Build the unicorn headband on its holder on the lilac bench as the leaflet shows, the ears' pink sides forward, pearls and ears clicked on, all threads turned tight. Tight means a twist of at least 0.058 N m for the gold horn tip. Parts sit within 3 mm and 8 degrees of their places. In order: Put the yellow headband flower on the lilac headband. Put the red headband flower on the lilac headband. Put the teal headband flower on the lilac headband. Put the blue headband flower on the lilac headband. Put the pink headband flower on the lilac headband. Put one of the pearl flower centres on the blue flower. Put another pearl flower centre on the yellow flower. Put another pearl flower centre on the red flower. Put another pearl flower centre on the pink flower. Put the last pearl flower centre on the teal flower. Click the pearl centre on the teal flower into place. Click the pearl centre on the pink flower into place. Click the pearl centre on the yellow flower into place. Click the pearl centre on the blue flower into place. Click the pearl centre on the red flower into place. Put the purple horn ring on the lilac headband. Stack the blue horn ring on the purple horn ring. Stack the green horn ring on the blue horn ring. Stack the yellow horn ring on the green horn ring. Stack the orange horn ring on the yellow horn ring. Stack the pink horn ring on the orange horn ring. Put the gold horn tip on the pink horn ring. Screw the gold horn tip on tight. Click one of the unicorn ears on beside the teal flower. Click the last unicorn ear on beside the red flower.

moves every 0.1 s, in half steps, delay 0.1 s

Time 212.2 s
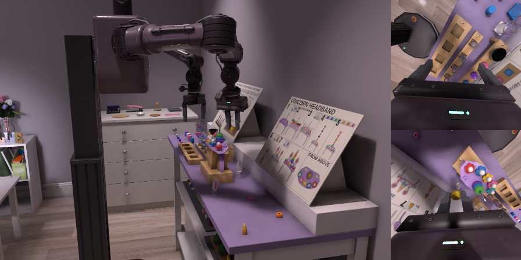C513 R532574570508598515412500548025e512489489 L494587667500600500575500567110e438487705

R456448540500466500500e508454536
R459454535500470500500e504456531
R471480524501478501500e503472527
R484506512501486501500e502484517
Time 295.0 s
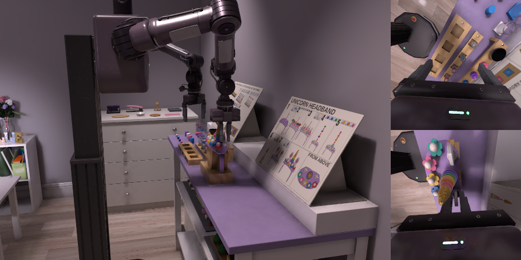C513 R525587571500600499598500520016e517474511 L494586667500600500575500567110e438487705

R497434494501500501540
R498454477500502500540
R499480455500504500540
R499500425500508500540
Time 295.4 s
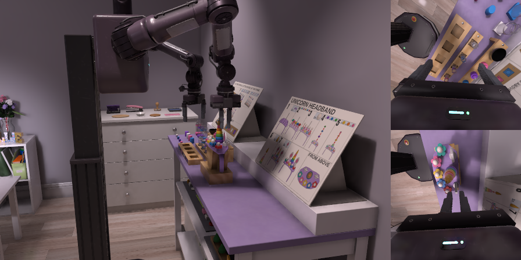C513 R525574570500600500598500519016e514467506 L494586668500600500575500567110e438487705

R499510404500510500540
R498512394500510500527e469530404
R496512392500510500500e461548395
R496514392500510500500e451542404
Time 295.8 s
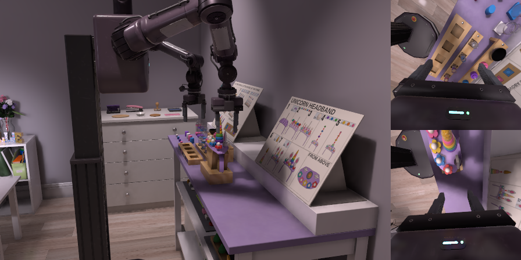C513 R525575553500600500599500514054e508470487 L494586667500600500575500567110e438487705

R497514399500510500500e446536420
R497510419500508500500e452536438
R498506442500506500500e464528457
R499504469
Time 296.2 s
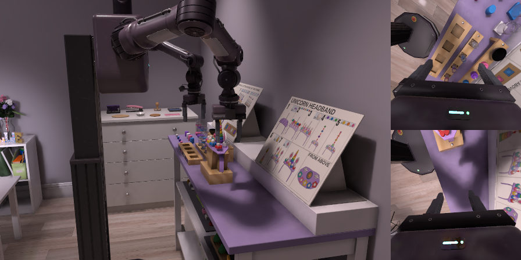C513 R525578529500600501600500505060e495479468 L494586667500600500575500567110e438487705

hold
hold
R499498501
hold
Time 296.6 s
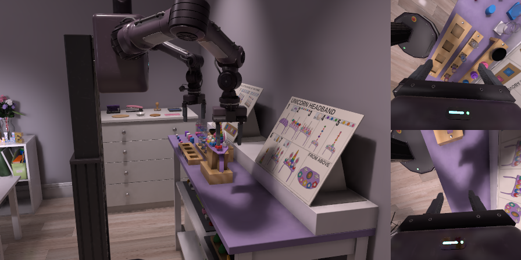C513 R525579525500600501600500504060e492481465 L494586667500600500575500567110e439486705

hold
hold
R500498500
hold
hold
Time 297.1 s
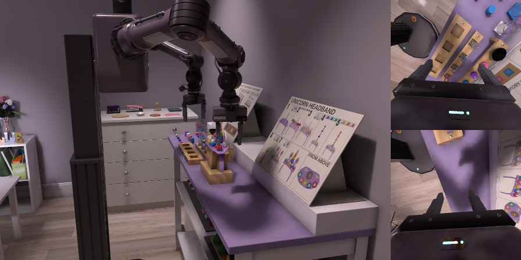C513 R525579525500600501600500504060e492481465 L494586667500600500575500567110e438486705

hold
hold
hold
hold
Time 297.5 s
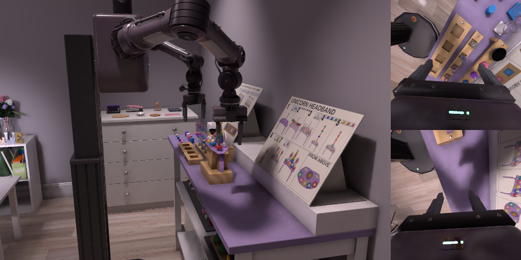C513 R525579525500600501600500504060e493481465 L494586667500600500575500567110e439486705

R497498500
hold
hold
hold
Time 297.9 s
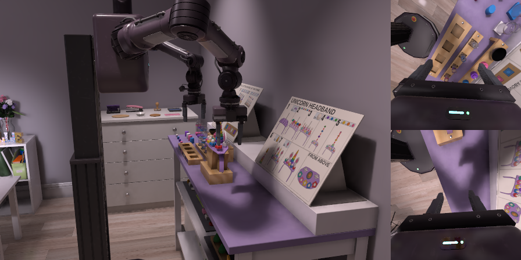C513 R525579525500600501600500504060e493481465 L494586667500600500575500567110e438486705

done
